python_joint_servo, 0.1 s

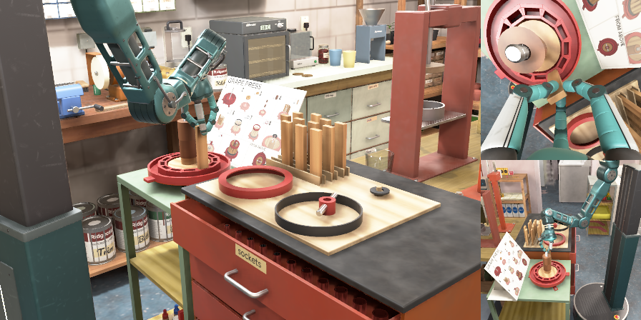R joints -10 22 97 39 -109 98, 502 134 96, 17 -2 -99, 26 -96 7, 10, tips 0 -13 151, 11 6 151, -12 7 151. Torso joints 834. Base. Camera -541 -871 481, 73 61 -32, 63 -77 -4
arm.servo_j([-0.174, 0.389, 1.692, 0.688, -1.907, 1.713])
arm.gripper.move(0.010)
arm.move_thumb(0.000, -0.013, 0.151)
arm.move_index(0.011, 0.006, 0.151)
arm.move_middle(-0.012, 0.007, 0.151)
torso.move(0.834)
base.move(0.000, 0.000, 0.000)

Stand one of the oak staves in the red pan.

arm.servo_j([-0.175, 0.384, 1.679, 0.684, -1.894, 1.702])
arm.gripper.move(0.000)
arm.move_thumb(-0.001, -0.003, 0.147)
arm.move_index(0.008, 0.004, 0.150)
arm.move_middle(-0.002, -0.004, 0.144)
